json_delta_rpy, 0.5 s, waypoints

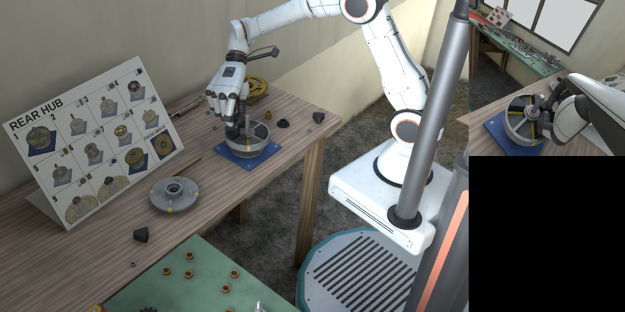R 455 311 81, -26 14 -95, -44 86 25, 1, tips 26 52 154, 26 83 155, 9 64 89, -14 61 79, -31 59 72. Base. Camera -482 1052 957, 61 -47 -64, -62 -78 -1

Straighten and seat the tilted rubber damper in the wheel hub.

{"arm": {"position": {"x": -0.1, "y": -0.1, "z": 0.0}, "rotation": {"roll": -0.3, "pitch": -0.2, "yaw": 0.0}, "grip": 0.07, "thumb": {"thumb_x": -1.0, "thumb_y": -6.0, "thumb_z": 0.0}, "index": {"index_x": -0.7, "index_y": 5.1, "index_z": 1.2}, "middle": {"middle_x": 0.0, "middle_y": -1.3, "middle_z": 13.0}, "ring": {"ring_x": 0.1, "ring_y": -5.7, "ring_z": 8.2}, "little": {"little_x": 1.7, "little_y": -4.6, "little_z": 8.0}}, "base": {"forward": -0.3, "left": 0.3, "turn_left": 0.0}}
